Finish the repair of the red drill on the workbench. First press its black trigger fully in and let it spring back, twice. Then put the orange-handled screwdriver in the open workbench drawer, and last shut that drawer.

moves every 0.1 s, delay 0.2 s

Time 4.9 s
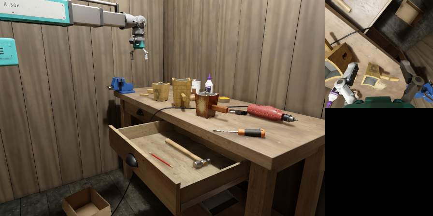C515 R465511553500600500402500520070e449462535

hold
R508500498501504499500
R522500494501510496500
R536499490502516494500
R546499487504520492500
R551498486505523492500
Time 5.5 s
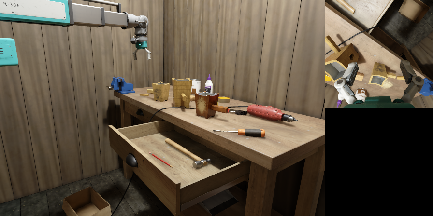C515 R477511550507600502408505538070e454462532

R552498486505523492500
R552497486506523492500
R552496486507523492500
R552496486508523492500
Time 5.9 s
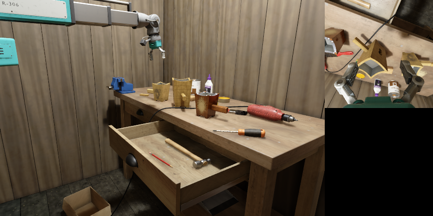C515 R497510544518598506424510565070e469462526

R552495486509523492500
R552495485509523492500
R551494485510522492500
R551493486511521493500
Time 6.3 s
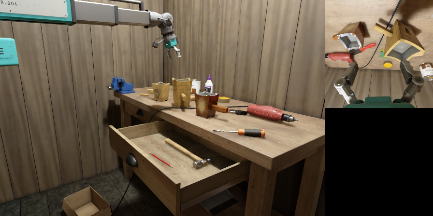C515 R520508538532594509453507588070e485462520

R552493486512521493500
R552493487513521493500
R551492486513521494500
R551491486513520494500
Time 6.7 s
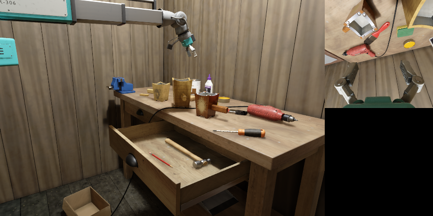C515 R543505532545588514484493598070e500462513

R551491486514519494500
R551490486515519494500
R551490486516519494500
R551489486517518495500
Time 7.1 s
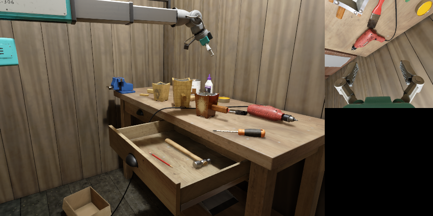C515 R566501526556581517512472595070e517462507

R550489487517517495500
R550489486517517495500
R550488486518517495500
R551488486519516495500
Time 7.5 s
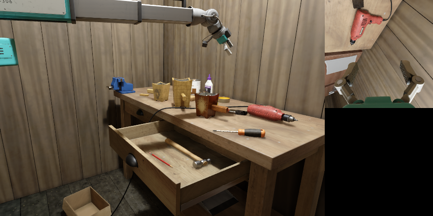C515 R589497520567572520533447578070e534462501

R551487486519515495500
R547488487518513496500
R540489489516511497500
R533491491514509497500
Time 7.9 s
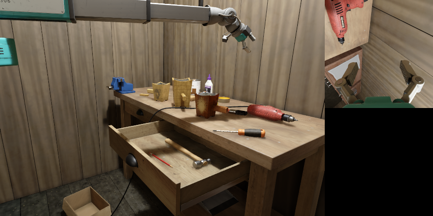C515 R613491514577560523545425548070e551462495

R526492492511507497500
R517495495507504498500
R506498499503502499500
R500499500
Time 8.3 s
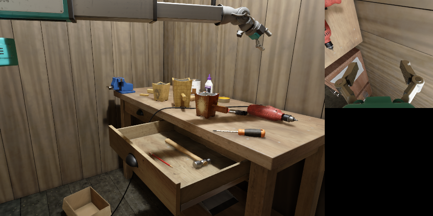C515 R623489511580555524547418533070e561462492

hold
hold
R500501500
R500504501
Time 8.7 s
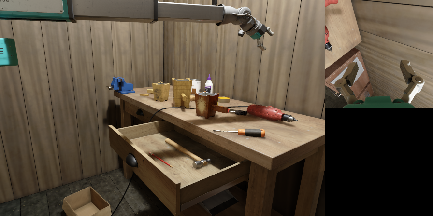C515 R623488511580555524547418532070e560462492

R500508500e500509500
R500513500e500513500
R500517500e500517500
R500521500e500520500
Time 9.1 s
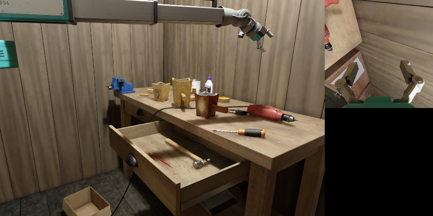C515 R623492511580554524547417532070e560465492

R500524500e501521500
R500527500e502522501
R500527500e502522501
R500526500e501521500
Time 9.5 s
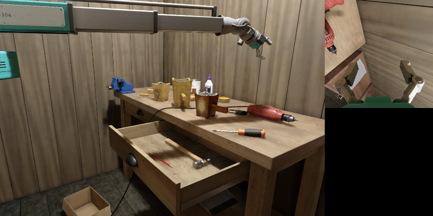C515 R623503511580556523548418532070e561475492

R500526500e501522500
R500525500e500521500
R500525500e500522500
R499525500e500522500
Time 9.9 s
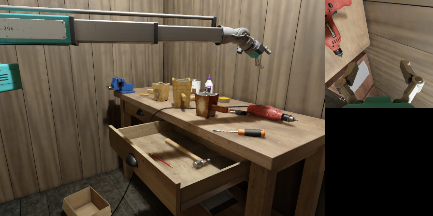C515 R623512511579556523548419532070e561485492

R499525500e500522500
R500525500e500522500
R500525500e501522500
R500525500e501522500
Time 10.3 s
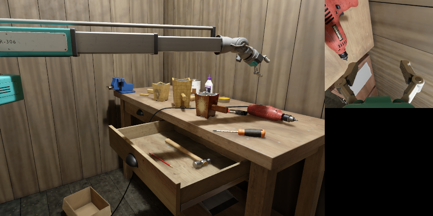C515 R623524511579556523548418532070e561495492

R500525500e501522500
R500525500e501522500
R500526500e501522500
R500525500e501522500
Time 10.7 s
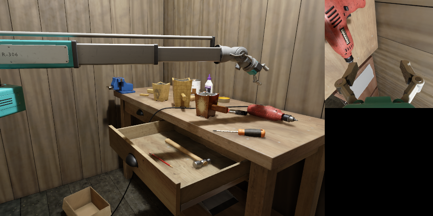C515 R623534511579556523548418532070e561505492

R500526500e501522500
R500524500e500522500
R500525500e501522500
R500525500e500521500
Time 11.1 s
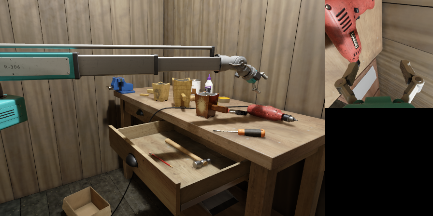C515 R623542511580556523548418532070e561515492

R500525500e500522500
R500525500e500522500
R500525500e500521500
R500522500e499522500
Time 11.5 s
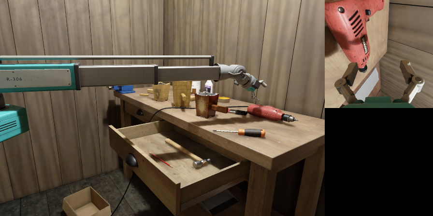C515 R623552511579556523548418532070e561525492

R500518500e498521499
R499513500e499515499
R500508500e500508500
hold
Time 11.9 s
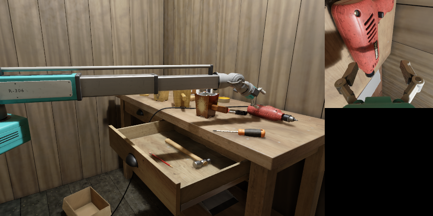C515 R623561511580554524547417532070e560534492

R500500500
hold
hold
hold
R501504500499499503500
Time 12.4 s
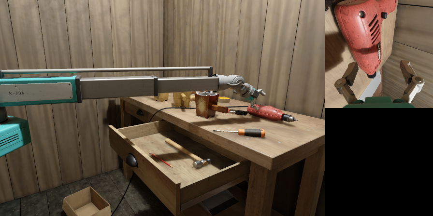C515 R623561511580554524547417532070e561534492

R502508500497499506500
R504512500496499508500
R505514500495499509500
R507513501495498510500
R507512502496498509500
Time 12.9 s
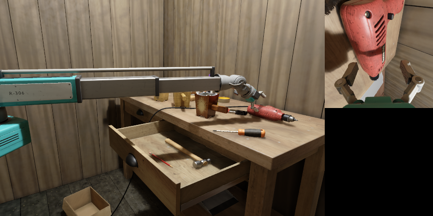C515 R624566511574564521555425537070e565534493

R507510501497499507500
R506508501497499506500
R505506501497499505500
R504505502498500505500
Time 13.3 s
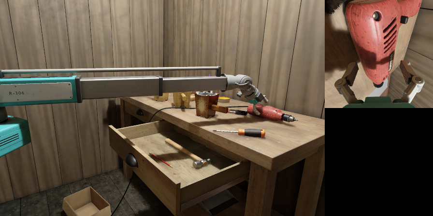C515 R627570512566573520561433542070e573534494

R503504501499500504500
R502503501499499503500
R501502500
hold
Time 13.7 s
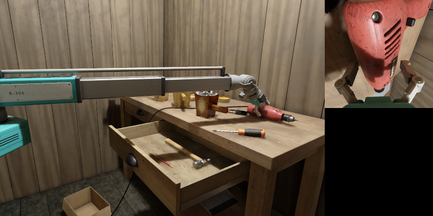C515 R629572512561577518565438544070e576534496

hold
hold
R500500500500500500460
R500500500500500500460
R500500500500500500460
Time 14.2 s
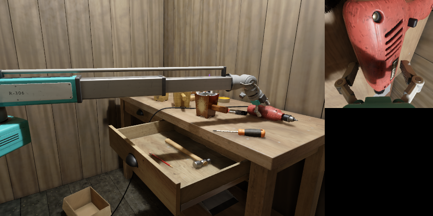C515 R629572512560578518566439545070e577534496

R500500500500500500460
R500500500500500500490
R500500500500500500490
R500500500500500500490
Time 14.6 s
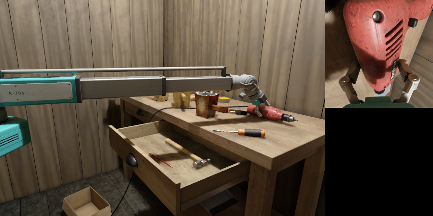C515 R629572512560578518566439545063e577534496

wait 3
R501500497
R502500491
R500500484
R493500479
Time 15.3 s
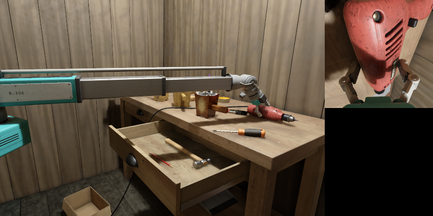C515 R629572512560578518565439545062e577534495

R486500479
R481500481
R481500485
R482500487
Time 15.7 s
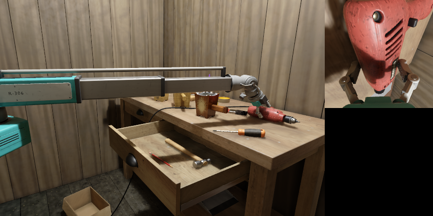C515 R624572503560578518565439545062e571534487

R485500489
R488500491
R492500494
hold
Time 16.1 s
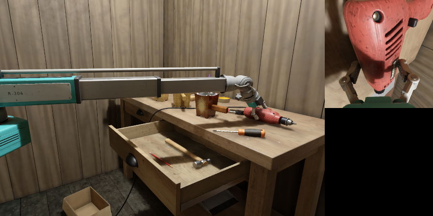C515 R618572499560578518565439545062e565534483

R498500498
hold
hold
hold
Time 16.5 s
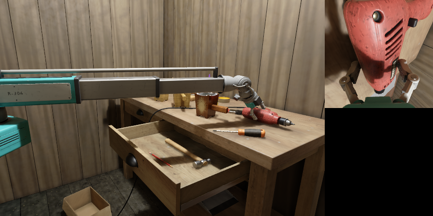C515 R617572498560578518565439545062e564534482

R499500499499500500510
hold
hold
hold
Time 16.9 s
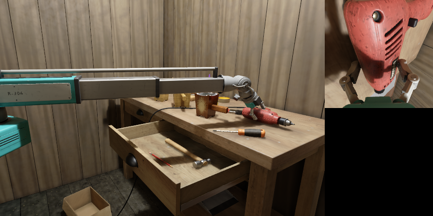C515 R617572498560578518565439545068e564534483

hold
hold
R497496499502501497500
R492490497504502492500
R486482496507503487500
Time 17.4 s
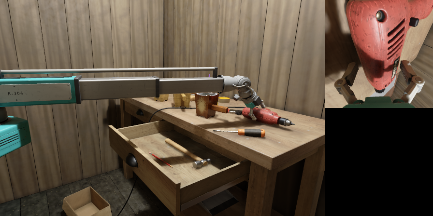C515 R617572498561577518565439545070e563534482

R482474495511504482500
R483472496515506483500
R490475499520507488500
R499481503523507494500
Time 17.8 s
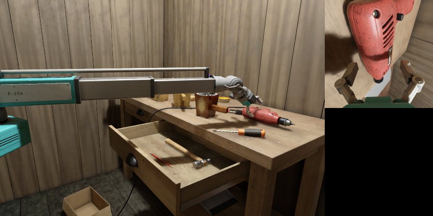C515 R609562496579557524550419529070e548534478

R503486505525507499500
R504491508525506503500
R506495509524505506500
R507498510523504509500
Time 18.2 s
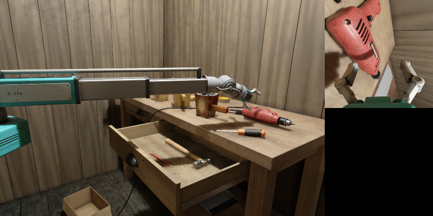C515 R610556498583545533548413496070e546534475

R508500511522503511500
R508501512522503513500
R508502512522503514500
R508503512520503515500
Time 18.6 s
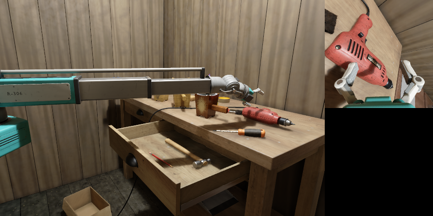C515 R613556503578544544561431461070e551534475

R508503512519503515500
R509504513519503517500
R510505514518503518500
R510507515514503518500
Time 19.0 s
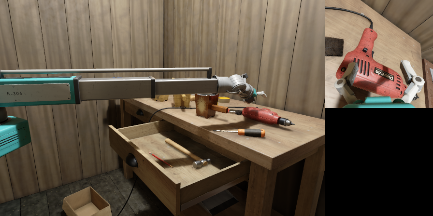C515 R616557508571546553570458443070e559534476

R509509515510503518500
R508510514506502516500
R507510512504501513500
R505507509502500509500
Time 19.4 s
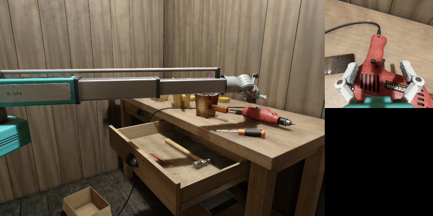C515 R620560514560553560575490434070e569534479

hold
R500500500500500501500
hold
hold
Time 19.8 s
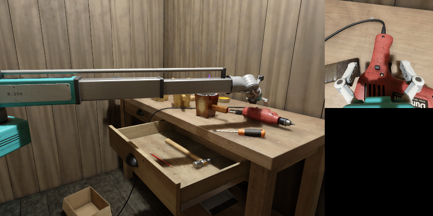C515 R622563517554558561575500434070e572535481

R501505502496500503500
R503511504493500506500
R504515505491500508500
R504517503490501509500
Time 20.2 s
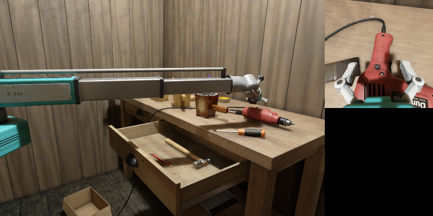C515 R622564518552562559575500434070e574534483

R503516502490501509500
R502513502492500508500
R501510501493500506500
R500508501494500505500
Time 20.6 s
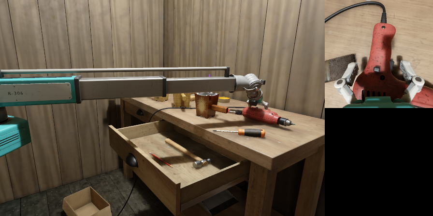C515 R624572519543577548574500433070e580534489

R500506501496500504500
R501504501497500503500
R500502500
hold
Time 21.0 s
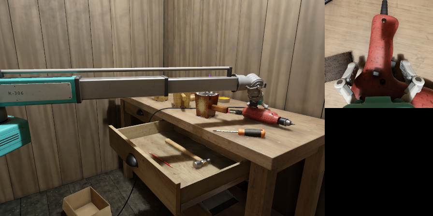C515 R624574519538582542574500433070e583534492

hold
hold
R500500500500500500460
R500500500500500500460
R500500500500500500460
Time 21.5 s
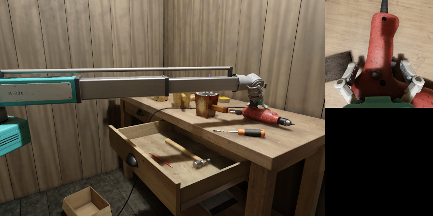C515 R624575519537583541574500433069e583534492

R500500500500500500460
R500500500500500500460
R501500500500500500490
R501501499500500500490
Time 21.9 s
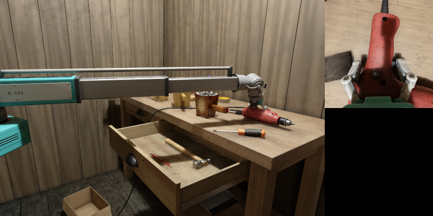C515 R624574520537583542574500433054e583534492

R502502498500500500490
R502502498500500500490
R502502498499500500490
hold
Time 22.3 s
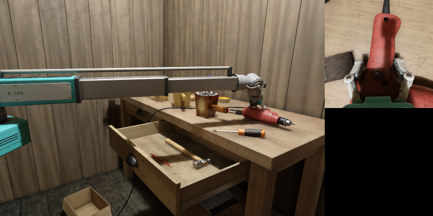C515 R624574520538583542574500433053e582534492

hold
hold
hold
hold
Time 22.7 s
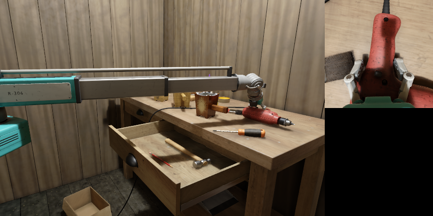C515 R624574520538583542574500433053e582534492

hold
R502502498499500500517
hold
hold
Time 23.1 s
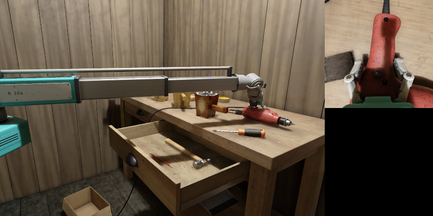C515 R624575520537583542574500433060e583534492

hold
hold
hold
hold
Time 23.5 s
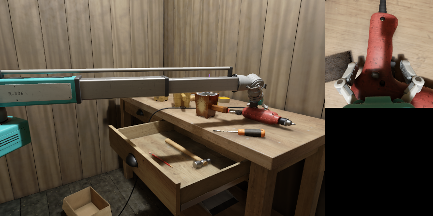C515 R624575519537583541574500433070e583534492

hold
hold
hold
hold
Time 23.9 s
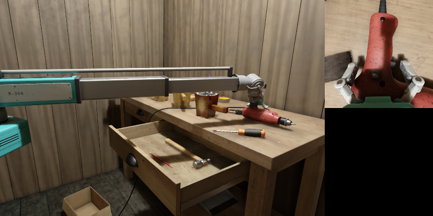C515 R624575520538583541574500433070e583534492

hold
R500499500500500500460
R500499500500500500460
R500499500500500500460
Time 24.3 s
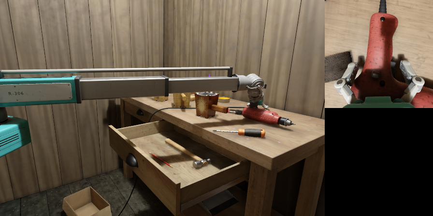C515 R624575520538583541574500433070e583534492

R500499500500500500460
R500499500500500500460
R501500499500500500490
R501500499500500500490
